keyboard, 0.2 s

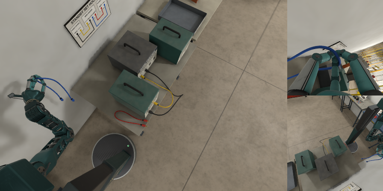R -631 742 333, -12 10 99, 85 -50 15, 0, tips 0 -6 153, 6 3 152, -5 3 151. Base. Camera 2102, -3 96 29, 100 3 0

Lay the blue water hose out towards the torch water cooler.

> z42 B -4 0 0.3
